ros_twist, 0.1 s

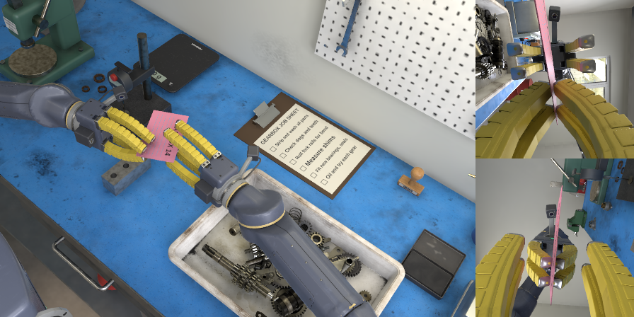R 482 47 259, 4 100 0, 0 0 -100, 66. L 438 72 259, 24 -97 1, 0 1 100, 0. Camera 30 -451 1063, 50 37 -78, 66 -75 7

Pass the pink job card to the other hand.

right_twist: {linear: {x: 0.001, y: 0.008, z: -0.002}, angular: {x: 0.01, y: 0.00, z: 0.03}}
right_gripper: {position: 0.031}
left_twist: {linear: {x: 0.000, y: 0.000, z: 0.000}, angular: {x: 0.00, y: 0.00, z: 0.00}}
left_gripper: {position: 0.000}
